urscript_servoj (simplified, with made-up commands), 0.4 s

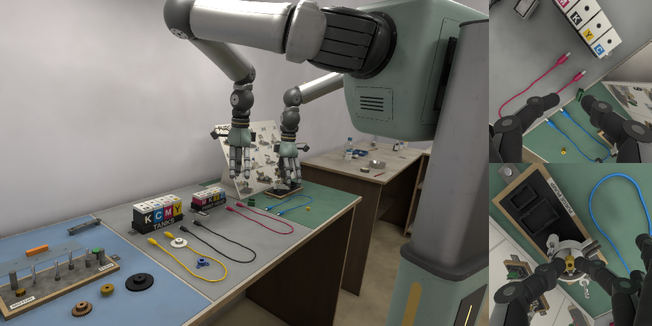R joints 91 11 -117 84 -63 5 -6, 525 -43 76, -3 1 -100, -98 18 3, 7, tips 0 -14 145, 23 78 145, 0 11 147, -23 78 145. L joints 103 42 -120 115 -66 -1 -45, 464 218 145, 1 0 -100, 90 -43 1, 23, tips 0 21 145, 23 -103 129, 0 -20 147, -23 -102 129. Torso joints 827. Base. Camera -362 702 427, 82 -51 -26, -51 -86 7
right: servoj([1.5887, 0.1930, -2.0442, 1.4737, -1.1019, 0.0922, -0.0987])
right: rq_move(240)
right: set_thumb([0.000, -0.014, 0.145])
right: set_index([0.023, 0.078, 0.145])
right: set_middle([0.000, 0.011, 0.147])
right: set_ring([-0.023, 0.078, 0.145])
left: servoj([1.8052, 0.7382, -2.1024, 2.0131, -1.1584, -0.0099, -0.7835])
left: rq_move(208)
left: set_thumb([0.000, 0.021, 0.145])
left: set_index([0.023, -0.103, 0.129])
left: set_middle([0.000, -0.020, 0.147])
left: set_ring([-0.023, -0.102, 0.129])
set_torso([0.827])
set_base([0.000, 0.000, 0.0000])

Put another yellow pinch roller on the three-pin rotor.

right: servoj([1.5722, 0.1843, -2.0508, 1.4573, -1.0912, 0.0837, -0.1041])
right: rq_move(255)
right: set_thumb([0.000, -0.008, 0.142])
right: set_index([0.023, 0.077, 0.145])
right: set_middle([0.000, 0.001, 0.142])
left: rq_move(207)
left: set_thumb([0.000, 0.022, 0.145])
set_base([0.000, 0.000, -0.0001])
